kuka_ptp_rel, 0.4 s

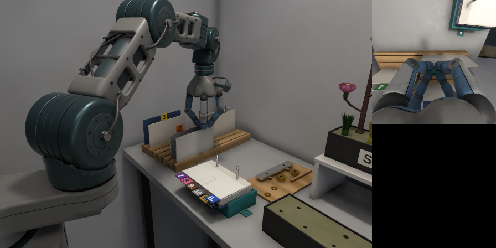R joints 19 -44 47 61 0 72 -112, 669 160 133, 0 0 -100, -74 68 0, 14, tips 0 -16 158, 16 0 158, 0 17 157, -15 0 158. Torso joints 586. Base. Camera 104 -505 471, 55 75 -37, 80 -60 -2

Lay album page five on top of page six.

PTP_REL {A1 -0.13, A2 0.16, A3 -0.15, A4 -0.17, A5 -0.01, A6 0.32, A7 -0.02}
GRIP(5.2)
SET_thumb({thumb_x 0.0, thumb_y -1.0, thumb_z -0.8})
SET_index({index_x 0.5, index_y 0.0, index_z -0.7})
SET_middle({middle_x 0.0, middle_y -5.1, middle_z 0.1})
SET_ring({ring_x -0.7, ring_y 0.0, ring_z -0.7})
